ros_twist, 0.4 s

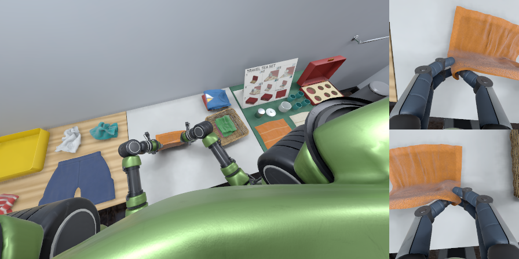R 395 -60 900, 21 0 -98, -6 -100 -1, 0, tips 0 -6 145, 12 5 146, -12 7 147. L 393 141 900, 21 0 -98, 8 -100 1, 0, tips 0 6 146, 12 -7 147, -12 -5 146. Base. Camera 91 -17 1682, 42 -12 -90, -27 -96 0

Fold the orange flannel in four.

right_twist: {linear: {x: 0.038, y: 0.000, z: -0.028}, angular: {x: 0.00, y: 0.15, z: 0.00}}
right_gripper: {position: 0.000}
right_thumb: {thumb_x: 0.000, thumb_y: 0.000, thumb_z: 0.000}
right_index: {index_x: 0.000, index_y: 0.000, index_z: 0.000}
right_middle: {middle_x: 0.000, middle_y: 0.000, middle_z: 0.000}
left_twist: {linear: {x: 0.046, y: 0.002, z: -0.028}, angular: {x: 0.00, y: 0.16, z: 0.00}}
left_gripper: {position: 0.000}
left_thumb: {thumb_x: 0.000, thumb_y: 0.000, thumb_z: 0.000}
left_index: {index_x: 0.000, index_y: 0.000, index_z: 0.000}
left_middle: {middle_x: 0.000, middle_y: 0.000, middle_z: 0.000}
cmd_vel: {linear: {x: 0.000, y: 0.000}, angular: {z: 0.000}}
